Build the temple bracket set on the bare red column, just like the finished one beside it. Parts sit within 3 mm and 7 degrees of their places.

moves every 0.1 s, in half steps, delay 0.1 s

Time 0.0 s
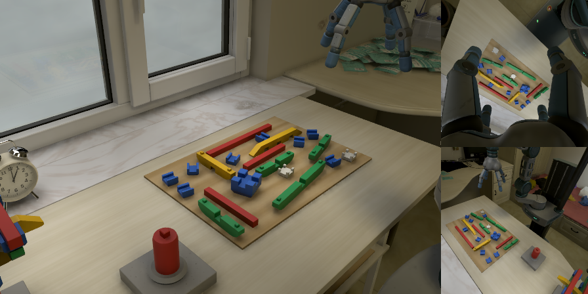C531 R569558450500600500420500440160t500407658i593500658m500593658r407500658e607508391

hold
Ri503500499r497500499
Ri511500495r489500495
Ri518500490r482500490
Ri522500486r478500486
Ri515500490r485500490
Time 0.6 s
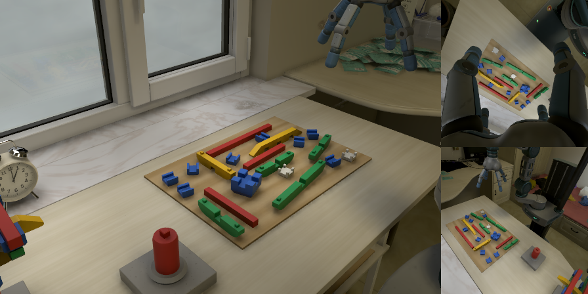C531 R569558450500600500420500440160t500407658i609500649m500593658r391500649e607508391

Ri512500491r488500491
Ri508500494r492500494
Ri506500495r494500495
Ri504500496r496500496
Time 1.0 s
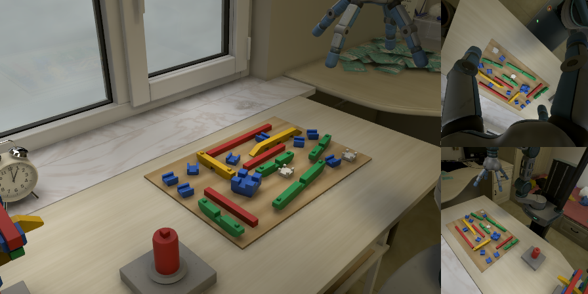C531 R569558450500600500420500440160t500407658i621500641m500593658r379500641e607508391

R500494500
R500482500e500482500
R500466500i501500500r499500500e500464500
R500452500i499500501r501500501e500456500
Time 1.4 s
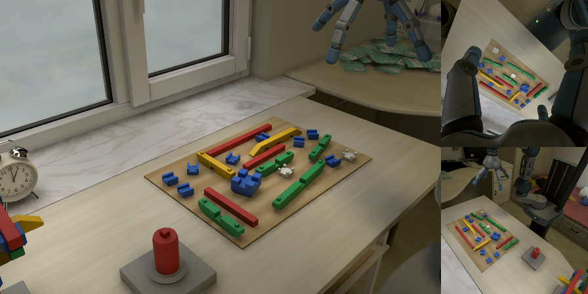C531 R569554450500600500420500440160t500407658i624500638m500593658r376500638e607505391

R500448500i501500500r499500500e497458501
R500454500e499458502
R500458500e500458500
R500458500e500458500
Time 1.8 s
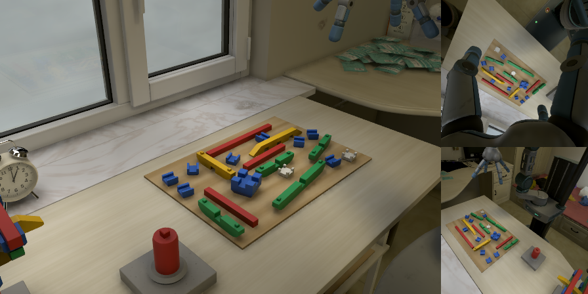C531 R569543450500600500420500440160t500407658i625500637m500593658r375500637e607496391

R500466500e501458498
R500480500e503466497
R500494500
hold
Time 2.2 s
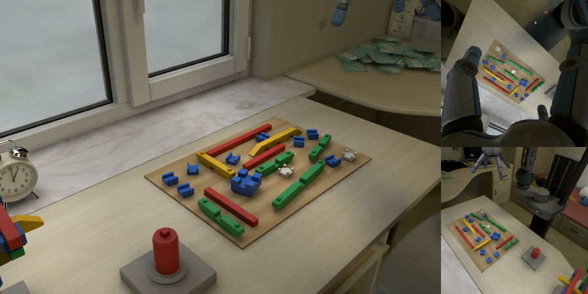C531 R569539451500600500420500440160t500407658i625500637m500593658r375500637e607489391

hold
hold
hold
B505500505
B518500515
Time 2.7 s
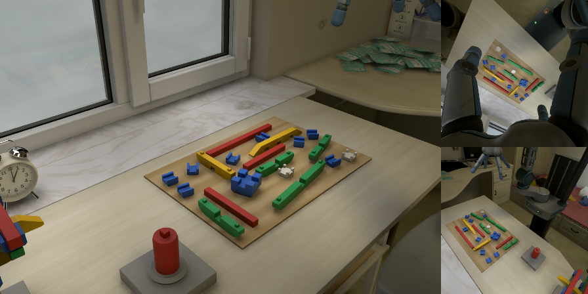C531 R569539450500600500420500439160t500407658i625500637m500593658r375500637e606489392

B532501528
B539501535
R496500500 B535501530
B522500518
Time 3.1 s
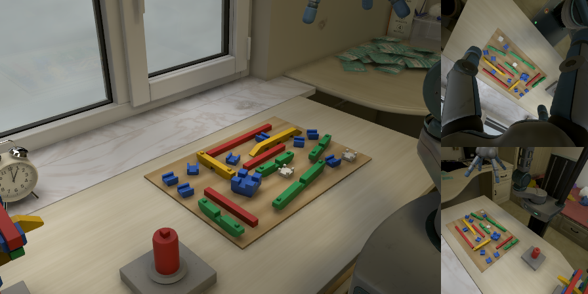C531 R550539458500600500426500433160t500407658i625500637m500593658r375500637e592489403

R505498498
hold
R504498497
hold
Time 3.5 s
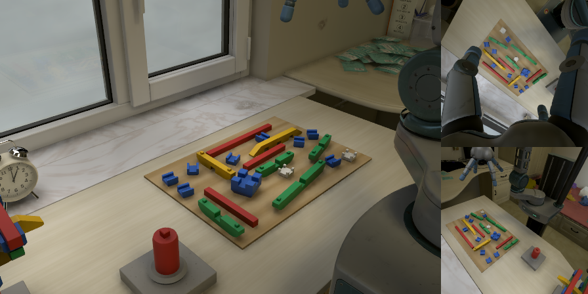C531 R546539459500600500427500431160t500407658i625500637m500593658r375500637e590489404

hold
hold
hold
hold
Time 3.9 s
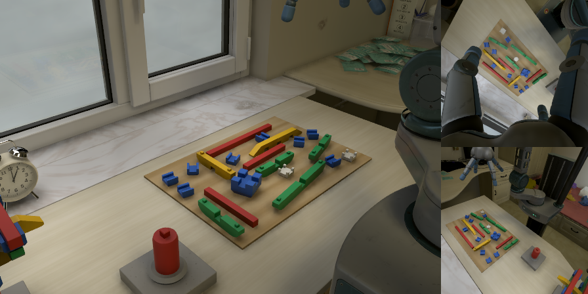C531 R546539459500600500427500432160t500407658i625500637m500593658r375500637e590489404

R495512497
R492526493500498500500t500506500m500494500
R484542491t500512500m500488500
R480554487500496500500t500511500m500489500
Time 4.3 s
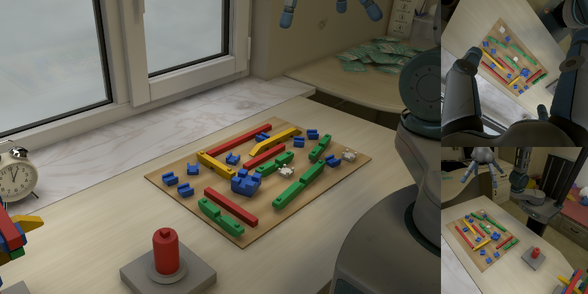C531 R544544458500600500428500431156t500413658i625500637m500588658r375500637e590489404

R476560485500494500500t500511499m500489499
R476562485t500511500m500489500
R476562485500494500500t500511500m500489500
R476562485500492500500t500512500m500488500
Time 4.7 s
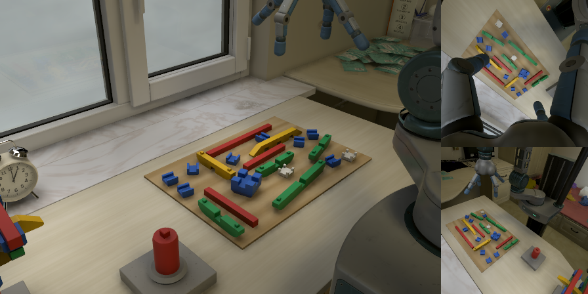C531 R539557455501600500431500428127t500428658i625500637m500574658r375500637e590489404

R477560487499492502500t500511500m500489500
R478560486501492503500t500512500m500489500
R478560486502492501500t500512500m500489500
R476562485500490500500t500512500m500489500
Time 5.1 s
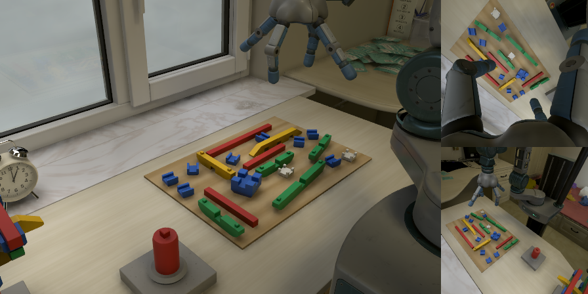C531 R534571452500600500435500424099t500442658i625500637m500561658r375500637e587489405

R475562486500490500500t500512500m500488500
R478562486500490500500t500512500m500488500
R478560486499490502500t500512500m500488500
R476560485501488503500t500506500m500488500
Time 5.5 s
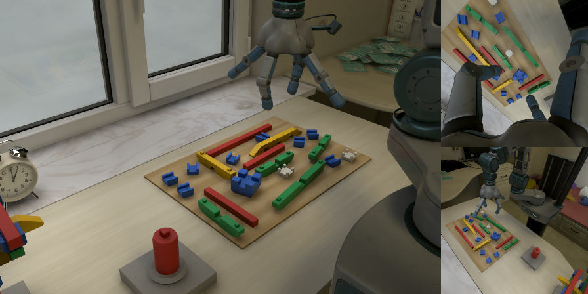C531 R530583449501600500440500420074t500456658i625500637m500549658r375500637e583489408

R476560485502488501500t500504500m500494500
R476560485500490500500m500498499
R477562487500492500500t500505499i498500501m500494498r502500501
R477562487502492501500t500501500i499500500m500498500r501500501
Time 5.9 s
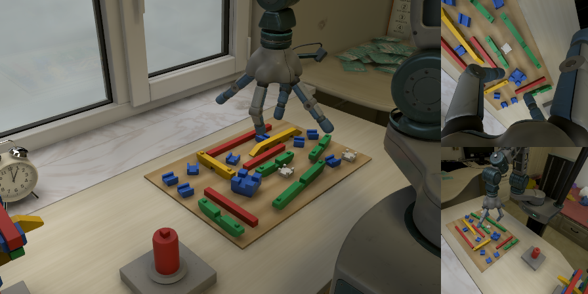C531 R524598446501600500448500415059t500462658i624500638m500540657r376500638e572490413

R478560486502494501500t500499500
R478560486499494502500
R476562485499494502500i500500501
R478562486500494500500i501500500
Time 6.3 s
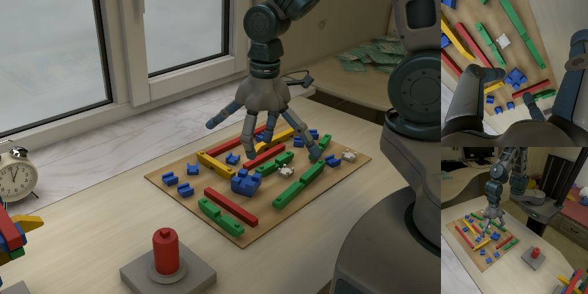C531 R519611443500600499452500412059t500461658i624500638m500539658r376500638e562493417

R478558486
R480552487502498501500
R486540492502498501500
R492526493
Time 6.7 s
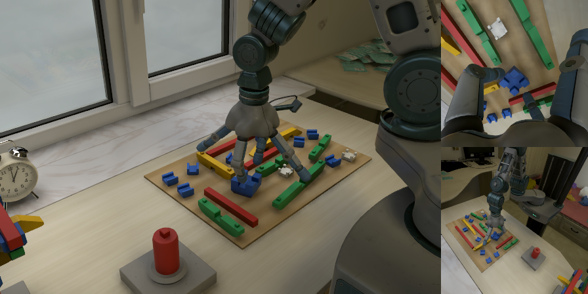C531 R515623440501600500454500411059t500461658i624500638m500539658r376500638e551498420

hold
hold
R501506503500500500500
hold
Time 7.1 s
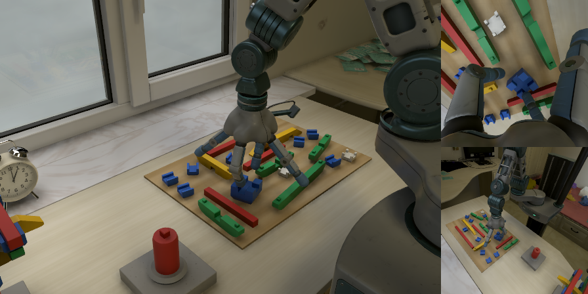C531 R515623440499600499455499411056t500461658i624500638m500537656r376500638e551498421

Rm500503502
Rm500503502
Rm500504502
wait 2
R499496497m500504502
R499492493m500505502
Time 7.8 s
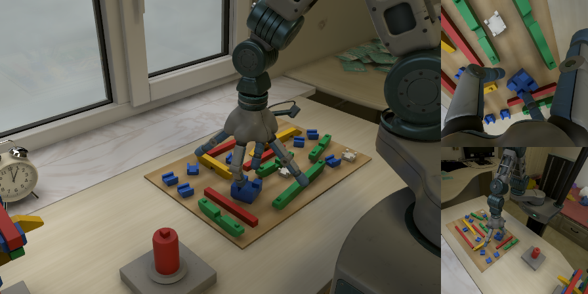C531 R515623440499600499455499411057t500461658i624500638m500537657r376500638e551498421

R496500477503502499500m500503501
R495516468503504499500m500499500
R497534476m500498499
R500542491t500505500m500492499
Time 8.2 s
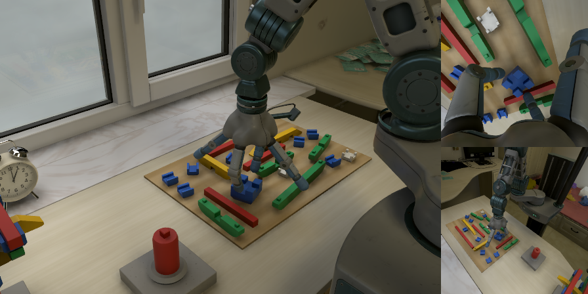C531 R514625435500600500453500412060t500461658i624500638m500541658r376500638e547499419

R500534500
R499522502t500505500
R500510500500500500500t500501500
Rt500502499i498500502m500497499r501500501
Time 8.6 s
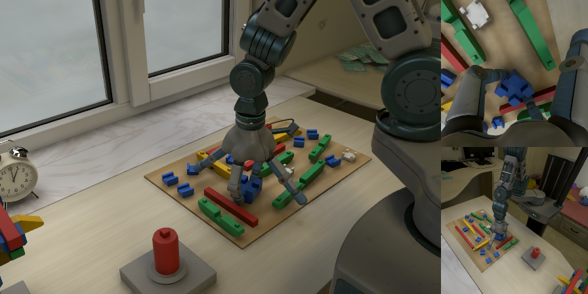C531 R514631435500600500453500412050t500466658i624500638m500535658r376500638e543502421

Rt500503499i497500503m500496499r503500502
Ri496500503r503500503
R500498500m500496499r504500503
R500488500i497500502r505500504
R499476497i496500503r504500503
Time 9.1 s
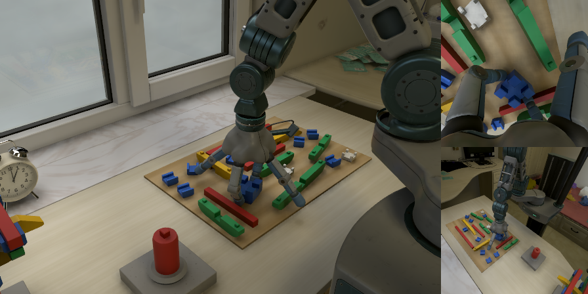C531 R514631435500600500453500412049t500466657i620500641m500534658r379500641e543502421

R489460483500502500500
R477448462500504500500
R466442442500506500500
R459442429500508500500
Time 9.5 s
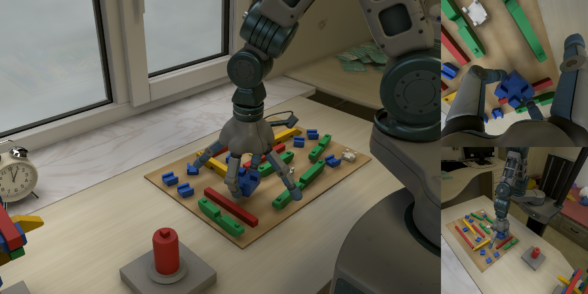C531 R511622429500600501451500413049t500466657i617500644m500534658r383500644e549496413

R455442428498508499500
R455442428498510499500
R455442428500514500500
R456442426500516500500
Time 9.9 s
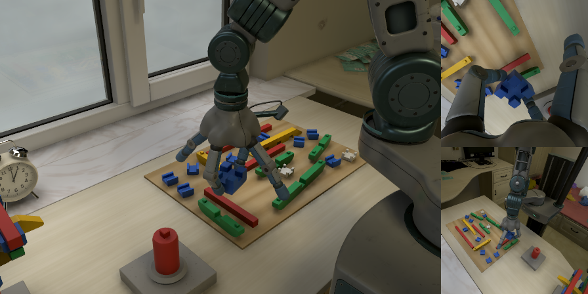C531 R501609414500600501445500417049t500466657i617500644m500534658r383500644e551492404

R458442427498516499500
R456444426498516499500
R454458422500516500500
R450474417500516500500
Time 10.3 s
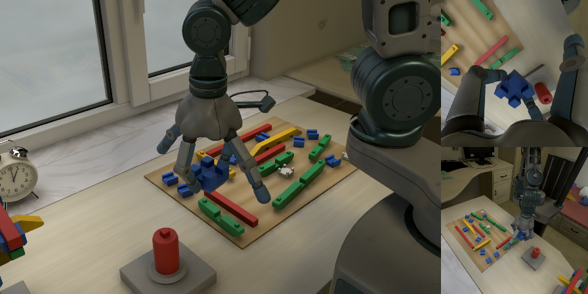C531 R492597398500600501435500424049t500466657i617500644m500534658r383500644e550490397

R450494417498512499500
R454510422497508501500
R464522437499506502500
R475528454499504502500
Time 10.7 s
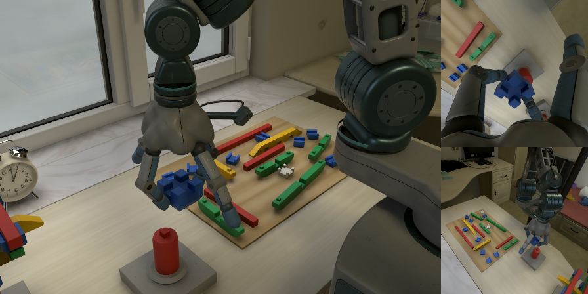C531 R481597381500600500428500430049t500466657i617500644m500534658r383500644e540492390

R484526475
R491520491
R499510497500500500500
hold
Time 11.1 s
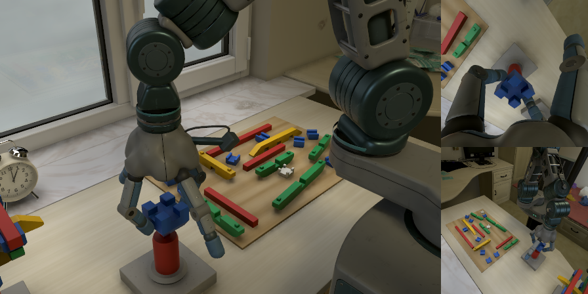C531 R478602376500600500427500431049t500466657i617500644m500534658r383500644e535493388

hold
hold
hold
R497502501
R497508501
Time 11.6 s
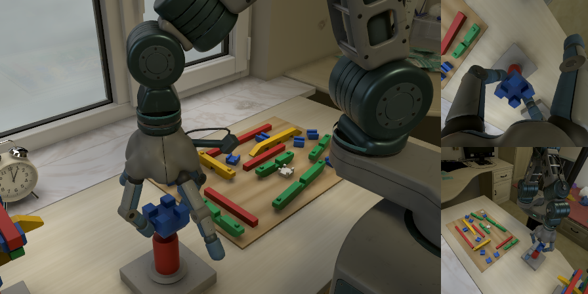C531 R479602376500600500427500431049t500466657i617500644m500534658r383500644e535493388

R497512501
R497514501
R497514501
R500514500
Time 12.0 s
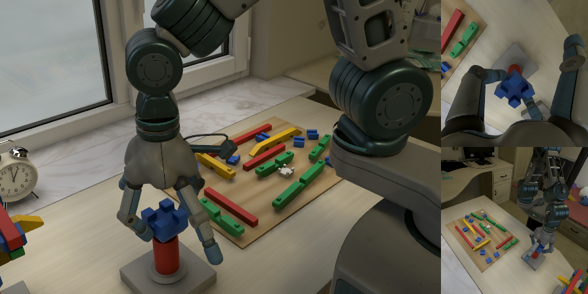C531 R478605376500600500427500431049t500466657i617500644m500534658r383500644e533494388

R500512500
R500508500
hold
hold
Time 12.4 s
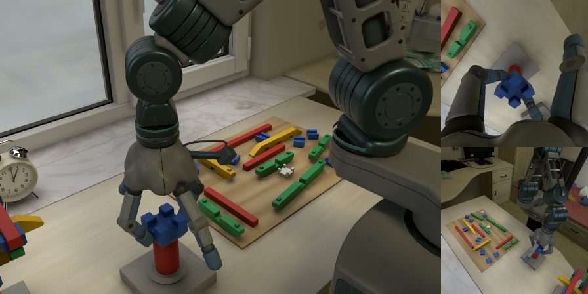C531 R478607376500600500427500431049t500466657i617500644m500534658r383500644e531495387

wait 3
Rt500501500m500498499
Rt500499500m500499500
Rt500498500m500502500
Rt500496500m500504500
Rt500496500m500505500
Ri502500499r498500499
Ri504500497m500502500r496500497
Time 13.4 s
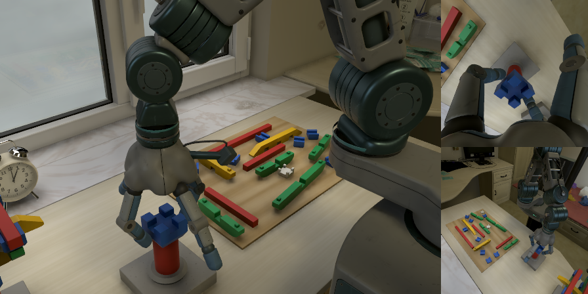C531 R478607376500600500427500431058t500462657i617500644m500539658r383500644e532495387

Ri505500496r495500496
R500494500i505500496r496500496
R502482501r497500497
R503462504t500488500m500511500
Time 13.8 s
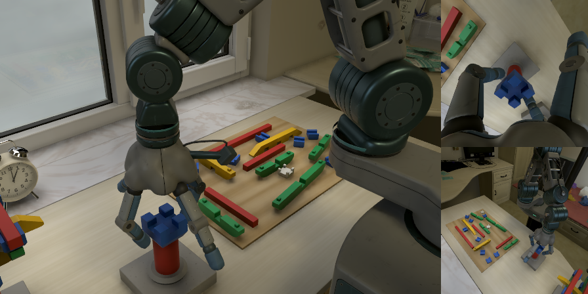C531 R478606376500600500427500431059t500461657i622500640m500540658r378500640e533494388

R508442511t500476500i501500499m500523500
R519438528t500467500m500533500r499500499
R535452553t500474499m500527499
R545474572t500485499
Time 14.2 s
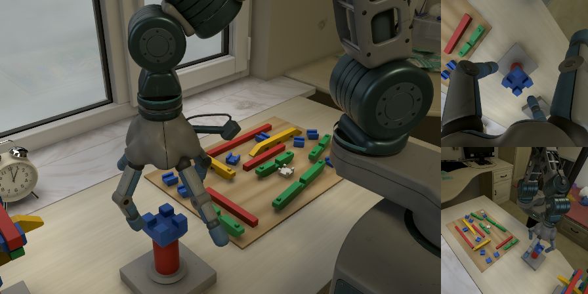C531 R481594380499600500427500431113t500433658i624500639m500565659r377500638e543491392

R548492579m500507499
R548508579
R549520577
R549528577
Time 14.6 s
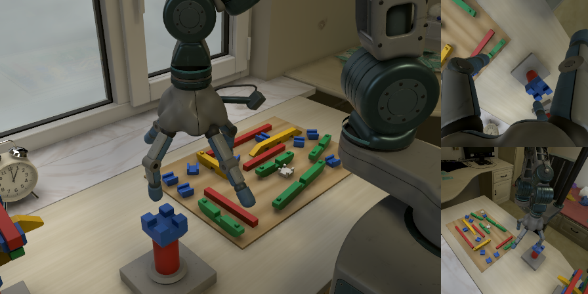C531 R491594397500600500427500431133t500424657i624500638m500575657r376500638e553490398

R548530574e526502532
R548530574
R547530576
R547530576
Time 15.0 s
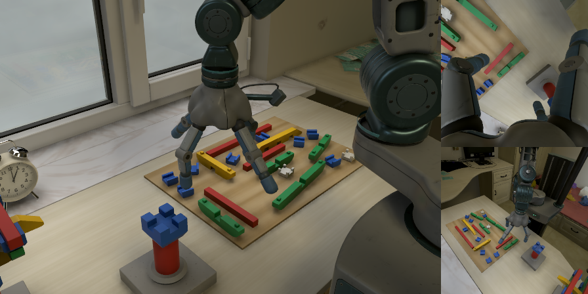C531 R500599411500600500427500431133t500424657i624500638m500575657r376500638e557490403

R547530576
R547528576
R548530574
R548530574
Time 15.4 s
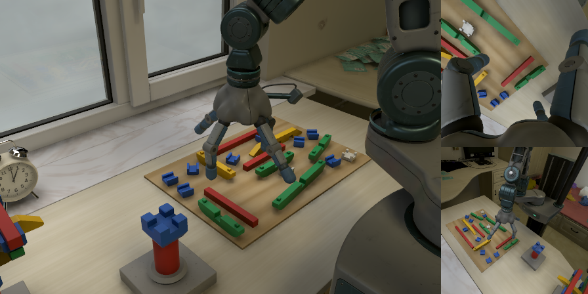C531 R512607429500600500427500431133t500424657i624500638m500575657r376500638e561492411

R547530576
R547528576
R547530576
R547530576
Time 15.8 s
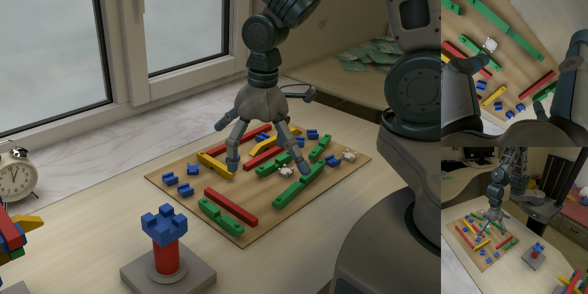C531 R521612443500600500428500431133t500424657i624500638m500575657r376500638e562493418

R545530575
R539532565
R530538549
R519536528
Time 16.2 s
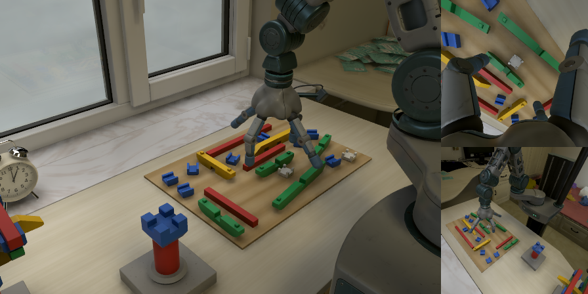C531 R531620460500600499428500431133t500424657i624500638m500575657r376500638e563499430

R509528512
R501516503
hold
hold
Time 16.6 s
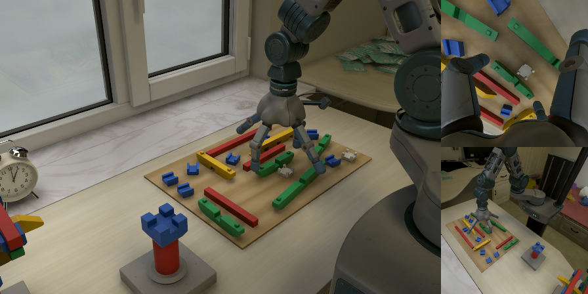C531 R533626463500600500427500431133t500424657i624500638m500575657r376500638e561501433

hold
hold
hold
R498506499
R496512498
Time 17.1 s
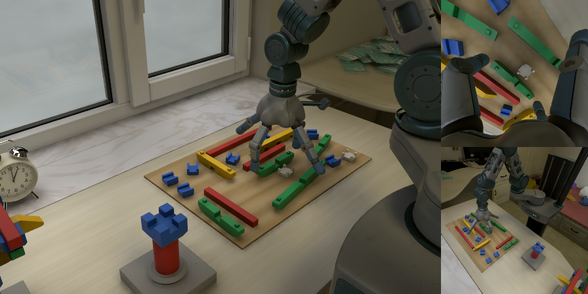C531 R533626463500600500427500431133t500424657i624500638m500575657r376500638e561501433

R496520498
R498524499t500506500m500495500
R500520500
R500512500t500506500m500495500
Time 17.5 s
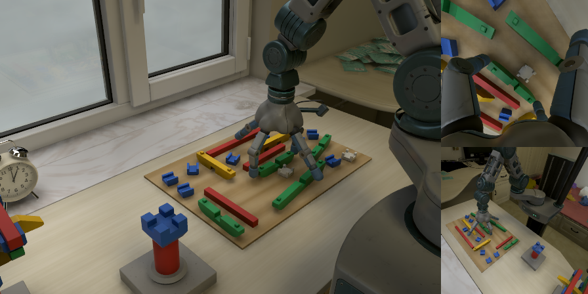C531 R533630462500600500427500431128t500427657i624500638m500574657r376500638e559503435

R500504500t500501500m500499500
Rt500504501i499500501m500494501r502500502
Ri497500503r506500505
Rt500505501i495500504r507500506
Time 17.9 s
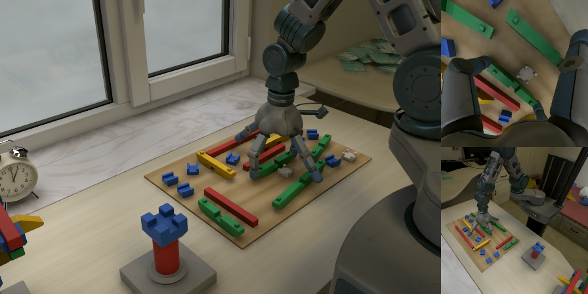C531 R533631462500600500427500431123t500430658i623500639m500571658r378500640e558504435

Rt500504500i495500504r507500505
R500488500i496500503m500494500r507500505
R497472496i494500505r505500504
R487456477i494500505
